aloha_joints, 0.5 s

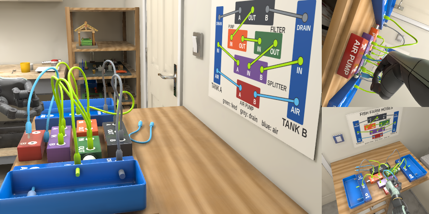R joints -30 7 128 -53 -75 -45, 601 53 133, 47 -84 -28, 87 49 0, 0, tips 22 46 130, 25 63 132, 8 54 75, -14 52 67. Torso joints 606. Base. Camera 732 -835 371, 22 94 -25, 97 -23 0
[-0.526, 0.124, 2.233, -0.930, -1.303, -0.779, 0.00, 0.022, 0.046, 0.130, 0.025, 0.063, 0.132, 0.008, 0.054, 0.075, -0.014, 0.052, 0.067, 0.606, 0.000, 0.000, 0.000]

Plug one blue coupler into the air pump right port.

[-0.515, 0.124, 2.238, -0.911, -1.309, -0.716, 0.00, 0.024, 0.060, 0.122, 0.028, 0.050, 0.123, 0.008, 0.054, 0.076, -0.014, 0.052, 0.067, 0.606, 0.000, 0.000, 0.000]
